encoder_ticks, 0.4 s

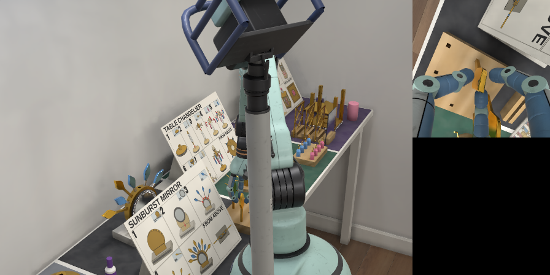R joints 52 27 128 16 30 -67, 233 -268 123, 0 14 -99, 100 1 0, 23, tips 0 -19 147, 17 10 147, -17 10 147. Torso joints 322. Base. Camera -514 1253 1153, 45 -78 -43, -87 -50 -1
2638,2359,3499,2228,2395,1288,23,0,-19,147,17,10,147,-17,10,147,322,0,0,2048

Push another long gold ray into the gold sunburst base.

2638,2359,3499,2228,2395,1288,7,0,-10,147,10,6,147,-10,6,147,322,0,0,2048
